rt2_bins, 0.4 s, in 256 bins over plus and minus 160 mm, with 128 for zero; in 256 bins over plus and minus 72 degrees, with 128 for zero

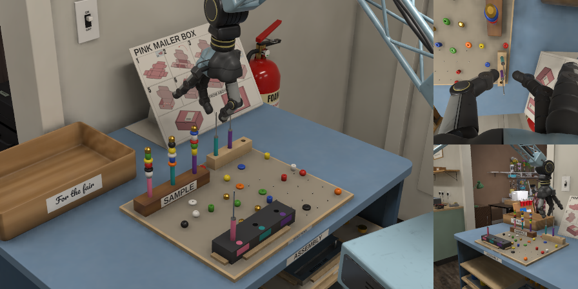R 878 76 179, 9 4 -100, 95 31 10, 27, tips 0 -26 175, 30 117 164, 0 24 178, -30 125 157. Camera -453 796 919, 77 -42 -49, -47 -88 1

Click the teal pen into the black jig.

0 128 128 79 128 128 128 210 128 128 128 128 128 128 128 128 128 128 128 128
